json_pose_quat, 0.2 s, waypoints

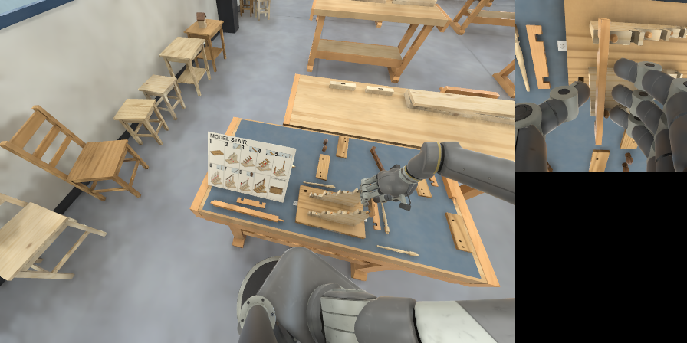R 516 19 207, -4 9 -100, -42 90 10, 23, tips 0 -25 176, 30 22 178, 0 22 178, -30 22 178. Base. Camera -5 200 869, 42 33 -84, 62 -78 0
{"arm": {"position": [0.516, 0.019, 0.207], "rotation": [0.011, 0.216, -0.975, -0.048], "gripper": 0.023, "thumb": [0.000, -0.025, 0.176], "index": [0.030, 0.022, 0.178], "middle": [0.000, 0.022, 0.178], "ring": [-0.030, 0.022, 0.178]}, "base": [0.000, 0.000, 0.000]}

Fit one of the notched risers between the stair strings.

{"arm": {"position": [0.515, 0.019, 0.205], "rotation": [0.010, 0.216, -0.975, -0.047], "thumb": [0.000, -0.025, 0.175], "ring": [-0.030, 0.021, 0.178]}}
